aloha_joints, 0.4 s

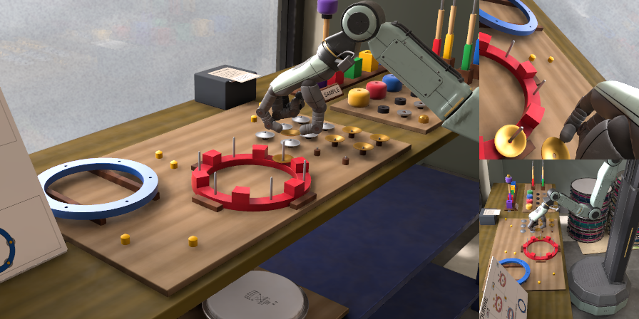R joints -10 5 120 6 -89 -8, 560 123 842, 0 0 -100, 94 33 0, 19, tips 22 29 129, 23 82 131, 8 53 79, -13 49 71. Torso joints 595. Camera -97 1175 1320, 55 -74 -40, -80 -60 1
[-0.171, 0.093, 2.090, 0.100, -1.549, -0.137, 0.16, 0.022, 0.029, 0.129, 0.023, 0.082, 0.131, 0.008, 0.053, 0.079, -0.013, 0.049, 0.071, 0.595]

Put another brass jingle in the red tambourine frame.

[-0.381, 0.243, 1.929, -0.195, -1.551, 0.260, 0.03, 0.022, 0.031, 0.128, 0.024, 0.077, 0.129, 0.008, 0.054, 0.079, -0.013, 0.049, 0.071, 0.595]
